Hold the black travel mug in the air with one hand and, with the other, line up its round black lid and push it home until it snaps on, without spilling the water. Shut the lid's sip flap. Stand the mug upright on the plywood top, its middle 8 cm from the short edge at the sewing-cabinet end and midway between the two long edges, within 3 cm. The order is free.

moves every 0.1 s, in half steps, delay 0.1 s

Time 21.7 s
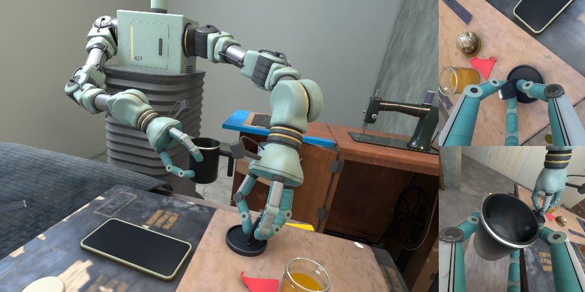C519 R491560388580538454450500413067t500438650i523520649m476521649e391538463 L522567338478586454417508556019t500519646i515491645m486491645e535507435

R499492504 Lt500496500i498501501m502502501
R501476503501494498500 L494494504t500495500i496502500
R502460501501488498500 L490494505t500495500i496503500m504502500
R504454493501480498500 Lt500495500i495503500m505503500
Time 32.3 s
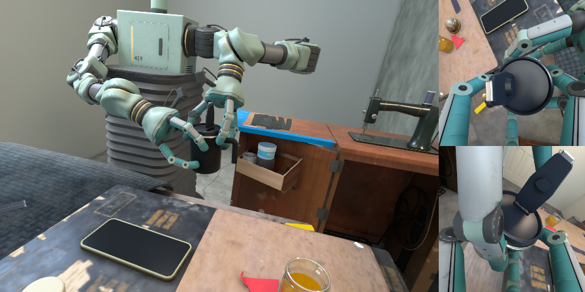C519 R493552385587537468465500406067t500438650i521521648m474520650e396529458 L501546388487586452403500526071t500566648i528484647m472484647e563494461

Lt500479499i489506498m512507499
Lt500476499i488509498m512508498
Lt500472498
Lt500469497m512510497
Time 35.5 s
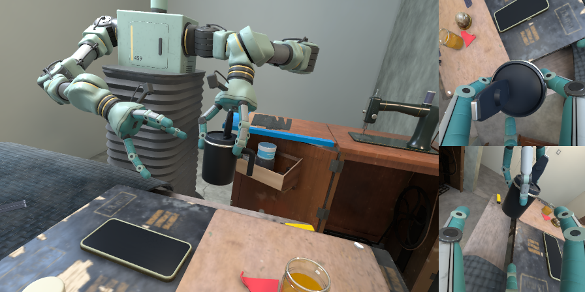C519 R471552390587537468465500406142t500418647i571541647m428541646e372534460 L509546376491588453402501519066t500556647i525478649m472479650e561495458

L576496396503478499500
L576498396501480498500
L576500396500480500500
L575502398498480499500
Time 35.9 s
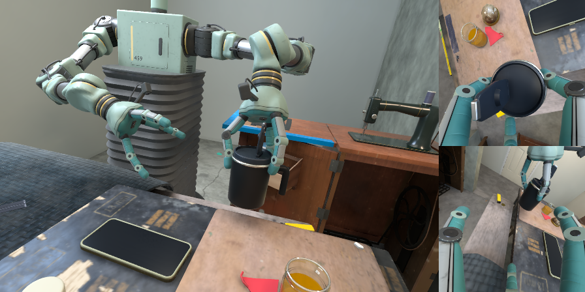C519 R471552390587537468465501406142t500418647i571541647m428541646e371534460 L523547357498589454400501506066t500556647i526478649m472479650e555495450

L571504403498480499500
L565506412499482497500
L548518436499486497500
L529530461
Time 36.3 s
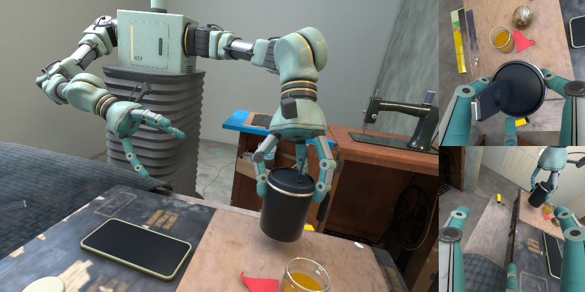C519 R471552390587537468465501406142t500418647i571541647m428541646e371534460 L537549338504589455400501494066t500555647i526478649m472479650e539496436

L513532485498496499500
L505524497498498499500
L499514502
L499510504
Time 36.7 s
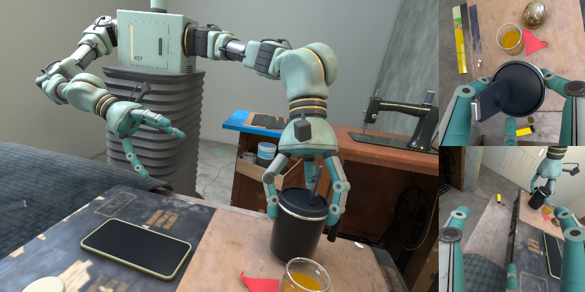C519 R471552390587537468465500406142t500418647i571541647m428541646e371534460 L539555336505589454400501492066t500555647i526478649m472479650e535499434

L496504505
hold
hold
hold
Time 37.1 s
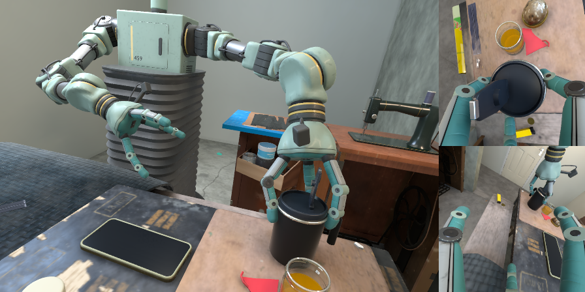C519 R471552390587537468465500406142t500418647i571541647m428541646e371534460 L539556336505589454400501492066t500555647i526478649m473479650e535500434

hold
Lt500494500i503500500m497500500
Lt500516499i513492500m486492500
L499498504t500520497i514492500
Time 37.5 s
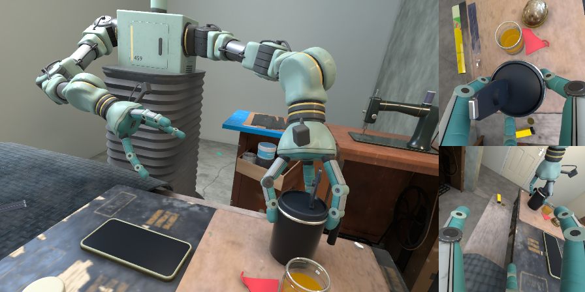C519 R471552390587537468465500406142t500418647i571541647m428541646e371534460 L539556336505589454400501492069t500555647i528477650m472478650e535500434

Lt500524495i514492499m486492499
Lt500512498i504501498m497501498
Lt500500502i498506498m502505498
Lt500493503i496508498m504507498
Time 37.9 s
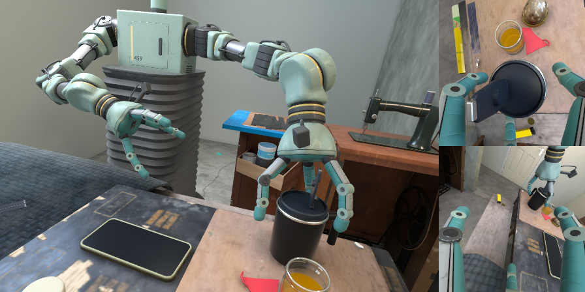C519 R471552390587537468465501406142t500418647i571541647m428541646e371534460 L539556336505589454400501492102t500578644i540471649m459472649e535500434

hold
Lt500496501
Lt500498500m500501499
Lm500501499
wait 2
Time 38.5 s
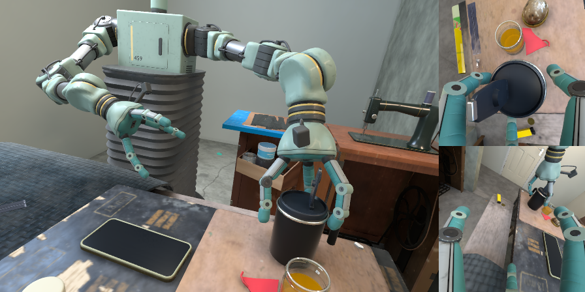C519 R471552390587537468465500406142t500418647i571541647m428541646e371534460 L539556336505589454400501492088t500570646i537478647m463479647e535500434

hold
hold
L498496508
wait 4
L501472504
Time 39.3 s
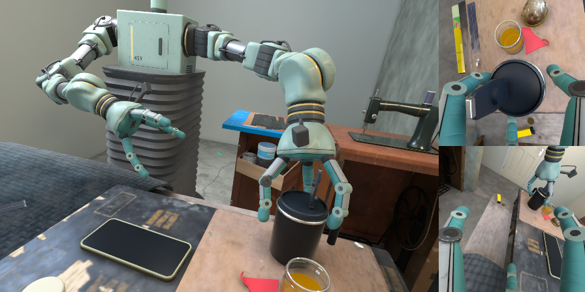C519 R471552390587537468465500406142t500418647i571541647m428541646e371534460 L539556336505589454400501492088t500570646i537478647m463479647e535500434

L502448507
L501422517
L493418529
L474432534
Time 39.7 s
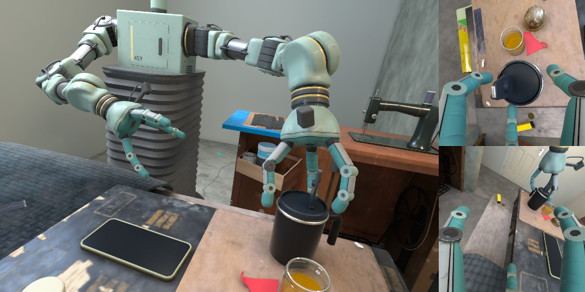C519 R471552390587537468465501406142t500418647i571541647m428541646e371534460 L539548337505589454400501492088t500570646i537478647m463479647e537496435

L455458534
L443488528
L440506523
L446522518i500501499
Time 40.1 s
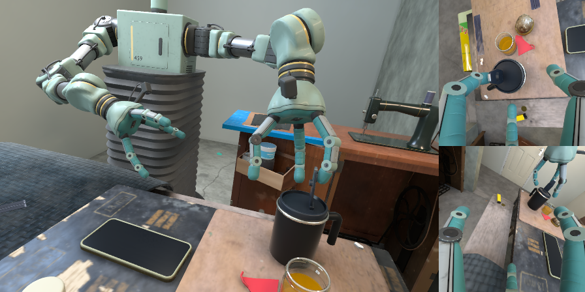C519 R471552390587537468465500406142t500418647i571541647m428541646e371534460 L532541342505589454400501492088t500570646i537478647m463479647e543493439

L453532514i500502499
L469532511
L481526506i501502500
L492518504
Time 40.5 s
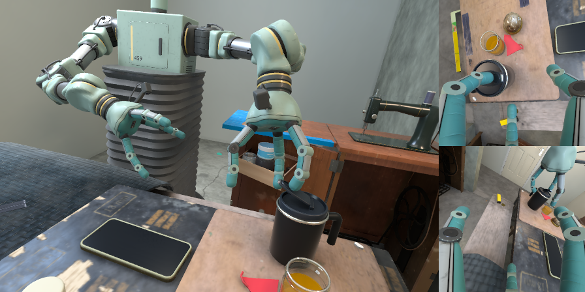C519 R471552390587537468465501406142t500418647i571541647m428541646e371534460 L525548344505589454400502492088t500570646i538479646m463479647e543496439

L497512503i500501501
L499506504i499499501
hold
Li498497500
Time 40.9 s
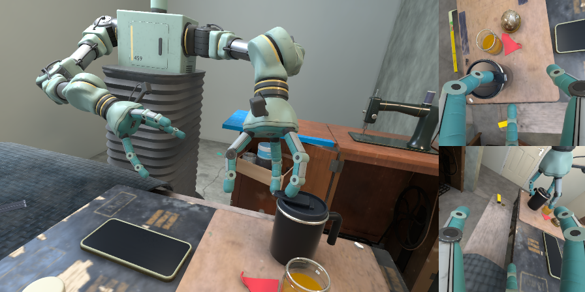C519 R471551390587537468465500406142t500418647i571541647m428541646e371534460 L525549344505588454400501492088t500570646i539480647m463479647e543497439

Li497497500
Li495496500
L499496504i495496500
L500482506i494496499
L499464510i495498499
L496442520i498502499
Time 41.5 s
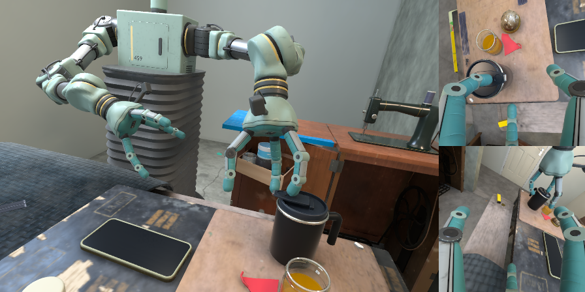C519 R471552390587537468465501406142t500418647i571541647m428541646e371534460 L525547344505589454400501492087t500570646i533474646m463479647e543495439

L491428533i503504500
L491428539i504503501
L491438539
L492454531
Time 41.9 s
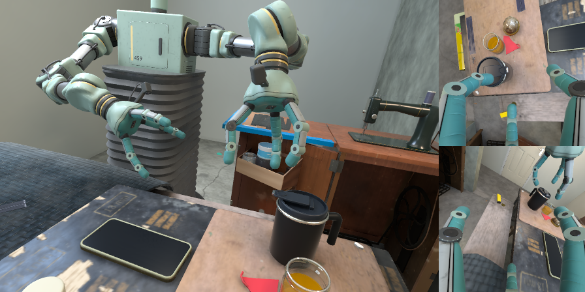C519 R471552390587537468465500406142t500418647i571541647m428541646e371534460 L523537349505588454400501492087t500570646i536478646m463479647e547491442

L495468522
L496482511
L498490508
hold
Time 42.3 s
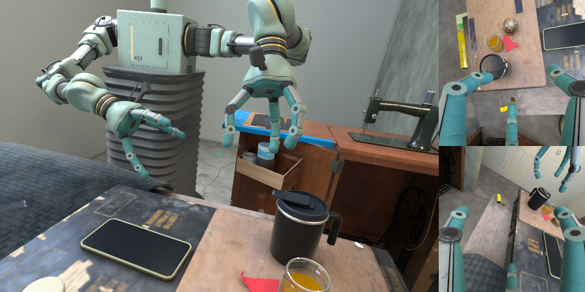C519 R471552390587537468465500406142t500418647i571541647m428541646e371534460 L523532353505589454400501492088t500570646i537478647m463479647e549489444

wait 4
L499498502
L500498500
hold
hold
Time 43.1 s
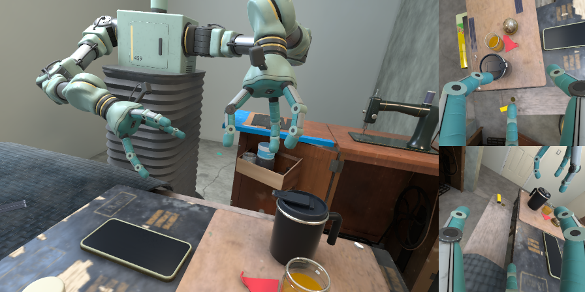C519 R471552390587537468465500406142t500418647i571541647m428541646e371534460 L523532352505589454400501492088t500570646i537478647m463479647e549489444

hold
hold
hold
hold
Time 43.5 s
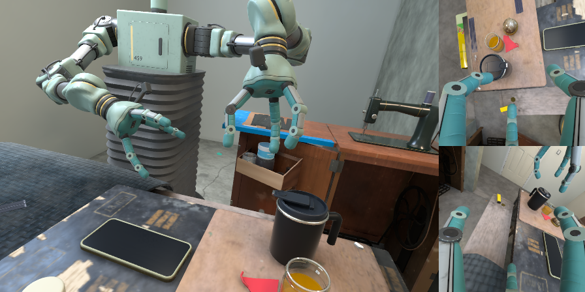C519 R471552390587537468465500406142t500418647i571541647m428541646e371534460 L523532352505589454400501492088t500570646i537478647m463479647e549489444

hold
hold
hold
hold
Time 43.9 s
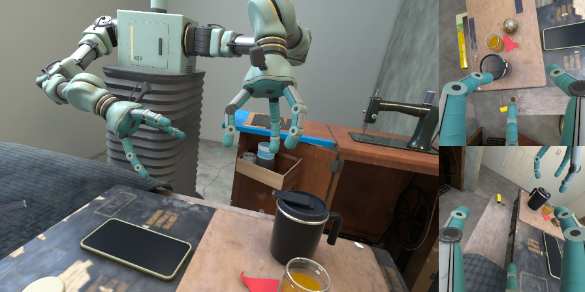C519 R471552390587537468465500406142t500418647i571541647m428541646e371534460 L523532352505589454400501492088t500570646i537478647m463479647e549489444

done
